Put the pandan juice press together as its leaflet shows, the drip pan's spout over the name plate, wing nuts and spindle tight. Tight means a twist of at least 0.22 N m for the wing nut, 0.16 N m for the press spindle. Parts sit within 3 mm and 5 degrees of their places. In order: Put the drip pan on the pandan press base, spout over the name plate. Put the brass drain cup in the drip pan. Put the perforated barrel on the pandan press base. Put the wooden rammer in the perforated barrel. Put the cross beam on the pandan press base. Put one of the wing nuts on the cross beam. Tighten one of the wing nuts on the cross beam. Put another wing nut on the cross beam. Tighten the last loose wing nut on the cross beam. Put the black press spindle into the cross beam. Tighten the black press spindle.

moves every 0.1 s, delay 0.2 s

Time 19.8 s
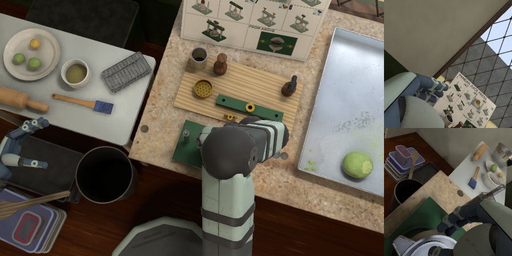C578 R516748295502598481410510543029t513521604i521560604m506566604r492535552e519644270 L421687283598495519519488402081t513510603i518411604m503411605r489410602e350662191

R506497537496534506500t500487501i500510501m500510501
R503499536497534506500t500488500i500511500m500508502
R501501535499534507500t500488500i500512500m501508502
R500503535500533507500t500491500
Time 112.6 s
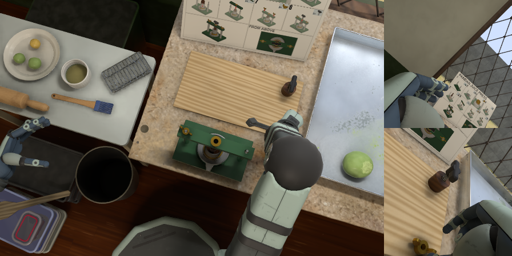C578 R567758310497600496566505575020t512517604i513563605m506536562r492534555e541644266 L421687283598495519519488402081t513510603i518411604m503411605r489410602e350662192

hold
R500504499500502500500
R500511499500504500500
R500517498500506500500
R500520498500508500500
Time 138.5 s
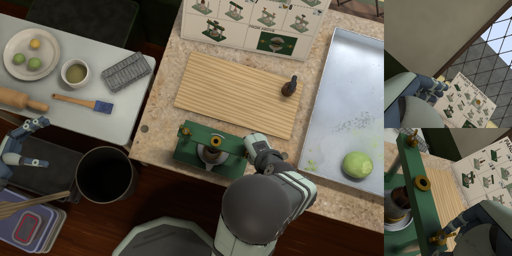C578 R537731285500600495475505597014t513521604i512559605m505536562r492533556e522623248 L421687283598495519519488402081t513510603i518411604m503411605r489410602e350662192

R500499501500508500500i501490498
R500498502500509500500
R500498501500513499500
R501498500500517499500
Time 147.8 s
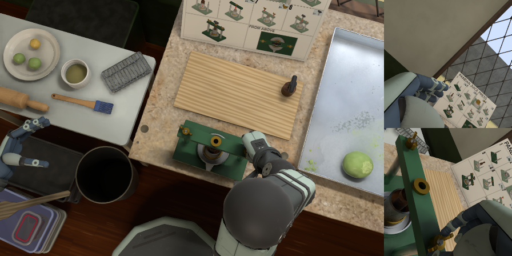C578 R536730287500600495477505597012t512522604i513557605m505536562r492534556e521622247 L421687283598495519519488402081t513510603i518411604m503411605r489410602e350662192

Rt502507499i500493499m500500497r500500498
R500500498t502503500i500497500r500500498
Rt502500500i500499500m500500497r500500498
R500500499500502500500t502499500i500499500r500501498
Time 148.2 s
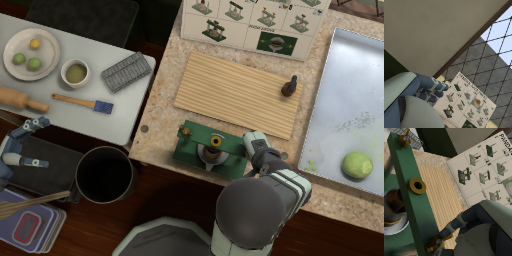C578 R536730287500600495481505598005t511527603i513553604m505536559r492534553e519622247 L421687283598495519519488402081t513510603i518411604m503411605r489410602e350662192

R501500499500505500500t502499500i500500499m500501500r500501499
R501500498500506500500t502499501m500500501r500501501
R500500498500506500500t502499500i500501500m500500502r500500502
Rm500500503
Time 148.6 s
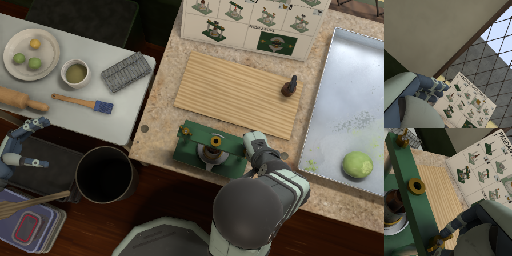C578 R536730287500600495486505599007t511526604i513555605m505537556r492535550e517622247 L421687283598495519519488402081t513510603i518411604m503411605r489410602e350662192

Rt502499500r500499502
Rm500500502
hold
R501499499500499500500m500500501r500500501
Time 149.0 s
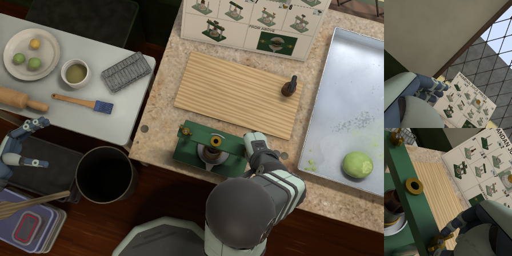C578 R536730286499600495490505599009t511525604i513556605m505537559r492534552e516622247 L421687283598495519519488402081t513510603i518411604m503411605r489410602e350662192

R501496499500492500500t501498500i499501500m500500501r500500501
R500493499500484500500t501495500i499503500m500500502r500500502
R500489499500482500500t501494500i500504500
R501487500500482500500m500500502e504499497
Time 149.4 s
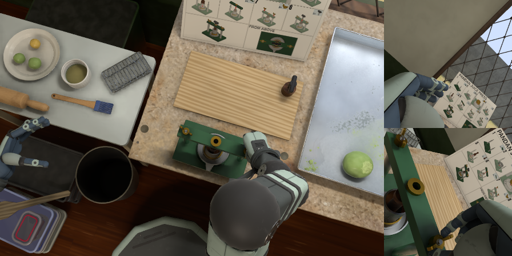C578 R536729286500600495478505598011t512523604i513557605m505536561r492534554e520621246 L421687283598495519519488402081t513510603i518411604m503411605r489410602e350662192

R500490500500472500500i500502500e509504506
R499495500500459500500e521508511
R500499500499452501500e528511513
R502500499499450501500
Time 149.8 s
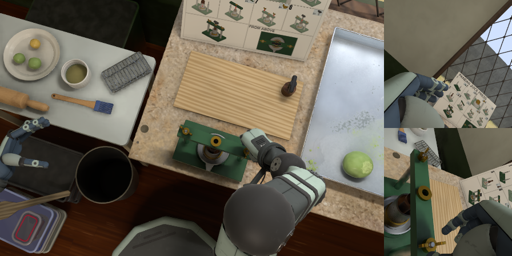C578 R536725286503600496441505581017t513519604i513560605m505536562r492534555e525622246 L421687283598495519519488402081t513510603i518411604m503411605r489410602e350662192

R501500499500449501500
R499500498500449501500
R499500498499449501500
R499500498499449501500
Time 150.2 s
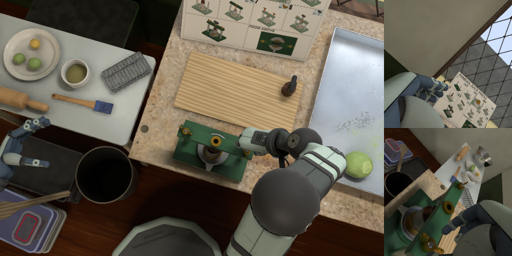C578 R536725286505600498402505521018t513518604i513560605m505536562r492534555e533627253 L422687283598496519519488402081t513510603i518411604m503411605r489410602e350662192

R500500499500450500500
R500499499500450500500
R499499498499450500500
R499500498499449500500e472513515
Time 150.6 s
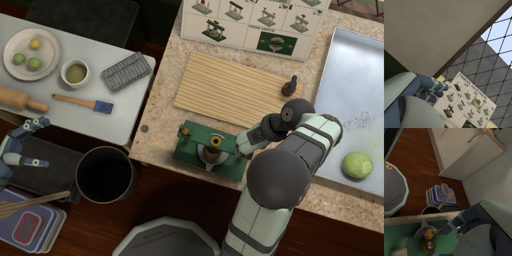C578 R537726287505600502409505458018t513518604i513560605m505536562r492534555e531632259 L421687283598496519519488402081t513510603i518411604m503411605r489410602e350662192

R500500498499449501500e465509510
R500500498500450501500
R501500498500450501500
R500501499500452500500
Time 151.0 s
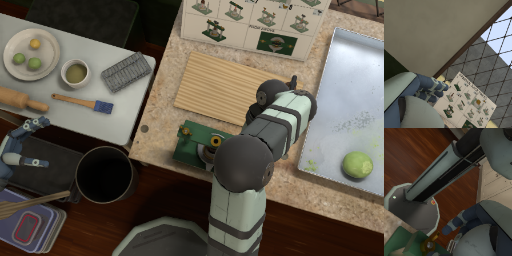C578 R537725286502600504469505405018t513518604i513560605m505536562r492534555e514638266 L421687283598495519519488402081t513510603i518411604m503411605r489410602e350662192

R499504499500462500500
R500508499500475500500
R502511499500487501500
R503512499
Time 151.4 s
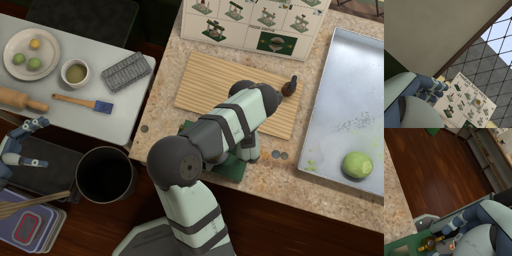C578 R536727286500600505520505402018t513518604i513560605m505536562r492534555e493646266 L421687283598495519519488402081t513510603i518411604m503411605r489410602e350662192

R502508499
hold
hold
hold
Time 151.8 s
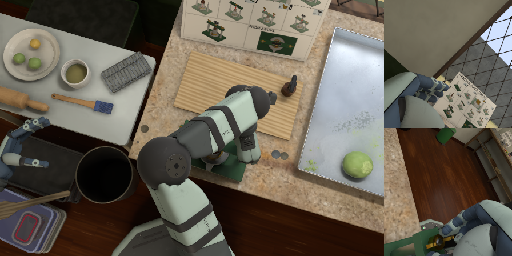C578 R536730287499600505527505404018t513518604i513560605m505536562r492534555e488651267 L421687283598495519519488402081t513510603i518411604m503411605r489410602e350662191

R501499498500504500500t500502500i500497500
R501499498500508500500t500504500i500496500
R501500499500509500500t501517496i502484496m500500498r500500499
R501500499500510500500t500501500i500499500m500501500r500500501
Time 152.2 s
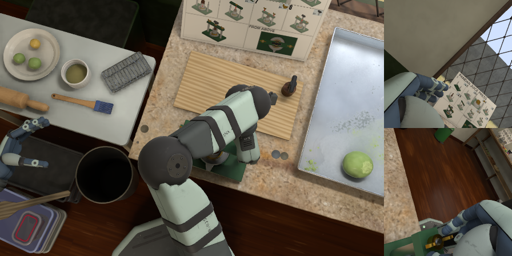C578 R536730286500600505524505403016t513519604i513559605m505536562r492534555e489651267 L421687283598495519519488402081t513510603i518411604m503411605r489410602e350662191

R501500499500515500500t501507499i501492498m500500499r500500499
R501500499500519500500t501509498i501490497m500500497r500500497
R501500499500521500500m500500497r500500497
R501499499500522500500t502508498i501493498
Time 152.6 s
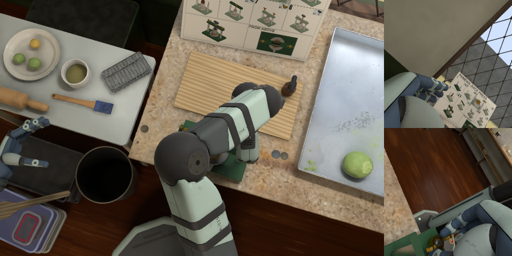C578 R536730286501600505505505400008t512524604i513553604m505537561r492534555e496648268 L421687283598495519519488402081t513510603i518411604m503411605r489410602e350662192

R500500499500522500500t502502500i500498500m500500497r500500498
R500500499500522500500t502501500i500500501r500500498
R500500499500522500500t502501500r500501498
R501500499501522499500t502501500
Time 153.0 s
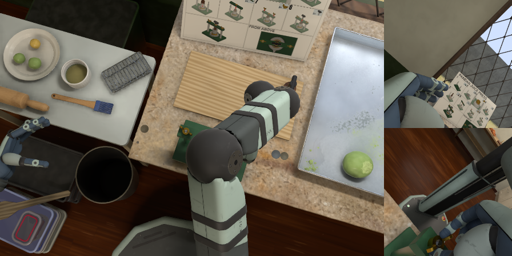C578 R536730286502600504474504403007t512525604i513552604m506537558r492534552e509643269 L421687283598495519519488402081t513510603i518411604m503411605r489410602e350662192

R501500498501522499500t502500500i499500500m500500501r500501500
R500500498500521500500t502502500i500498499m500500502r500500501
R500500499500521500500t502501500i500499499r500500502
R501500499500522500500t501502500m500500502
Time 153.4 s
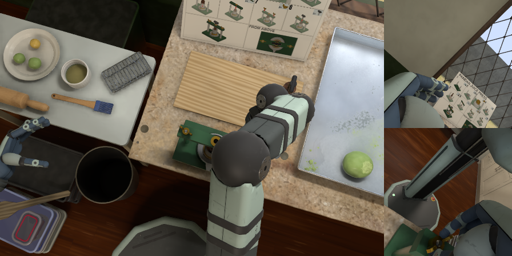C578 R536730286504600503443505418009t511524604i513553605m506537557r492535550e522639266 L421687283598495519519488402081t513510603i518411604m503411605r489410602e350662192

R501499499500522500500t501501500m500500502r500500502
R501499499501522500500
R501500499501522500500i499500500r500499502
R501499499500522500500m500500501
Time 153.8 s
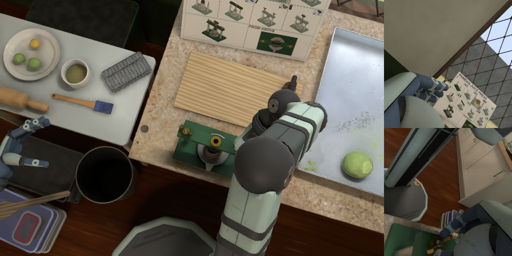C578 R536730286504600502423505437009t511524604i513553605m506536559r492535552e528637264 L421687283598495519519488402081t513510603i518411604m503411605r489410602e350662192

R501499499500521500500
R500500499500521500500
R500499499500522499500i500499500
R500499498501522500500t502498500i500501500m500500501
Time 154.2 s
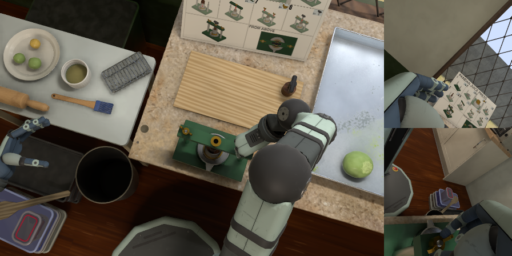C578 R537730286505600500406505468009t510524604i513554605m506536560r492534554e534634260 L421687283598495519519488402081t513510603i518411604m503411605r489410602e350662192

R501499498501521500500t502500500i500500501
R501499499500520500500t502498500i500502500
R501500499500513500500
hold
